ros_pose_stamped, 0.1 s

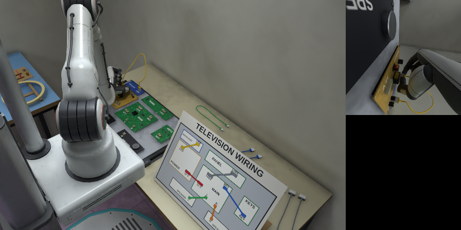R 461 465 56, 86 12 -50, -7 99 13, 1, tips 25 51 154, 27 81 157, 9 64 89, -14 61 79, -31 59 72. Base. Camera -142 -636 967, 47 57 -67, 77 -64 0
pose: {position: {x: 0.4609, y: 0.4648, z: 0.0558}, orientation: {x: 0.003, y: 0.866, z: 0.071, w: 0.494}}
gripper: {position: 0.0007}
thumb: {thumb_x: 0.0248, thumb_y: 0.0505, thumb_z: 0.1537}
index: {index_x: 0.0265, index_y: 0.0815, index_z: 0.1567}
middle: {middle_x: 0.0095, middle_y: 0.0636, middle_z: 0.0894}
ring: {ring_x: -0.0142, ring_y: 0.0613, ring_z: 0.0794}
little: {little_x: -0.0312, little_y: 0.0594, little_z: 0.0724}
base: {forward: 0.0000, left: 0.0000, turn_left: 0.000}

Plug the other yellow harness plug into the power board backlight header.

pose: {position: {x: 0.4609, y: 0.4646, z: 0.0540}, orientation: {x: 0.003, y: 0.866, z: 0.071, w: 0.494}}
gripper: {position: 0.0000}
thumb: {thumb_x: 0.0268, thumb_y: 0.0637, thumb_z: 0.1478}
index: {index_x: 0.0281, index_y: 0.0680, index_z: 0.1499}
middle: {middle_x: 0.0095, middle_y: 0.0636, middle_z: 0.0901}
ring: {ring_x: -0.0143, ring_y: 0.0616, ring_z: 0.0788}
little: {little_x: -0.0309, little_y: 0.0591, little_z: 0.0729}
